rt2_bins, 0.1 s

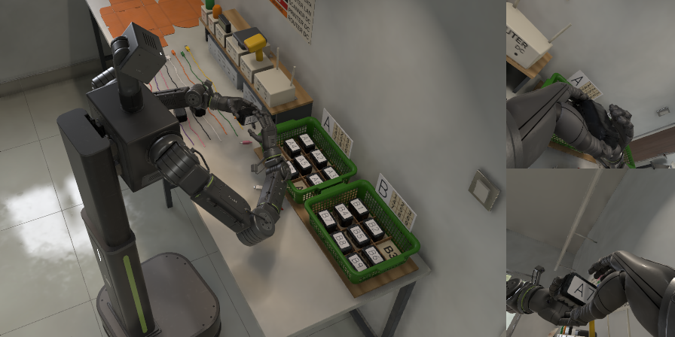R 462 -32 1061, 0 100 0, 32 0 95, 62, tips 13 2 105, 18 76 106, 3 76 105, -10 77 102, -23 78 91. L 469 15 1068, 1 -100 1, -98 0 22, 73, tips 12 4 104, 18 -82 105, 3 -82 105, -10 -81 102, -23 -78 91. Base. Camera -399 -1187 2370, 41 55 -73, 81 -59 1

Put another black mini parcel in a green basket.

0 128 133 128 128 127 128 59 128 128 128 128 128 128 128 127 128 128 127 128 128 127 128 128 128 128 128 129 128 69 128 128 128 128 128 128 128 128 128 128 128 128 128 128 128 128 128 128
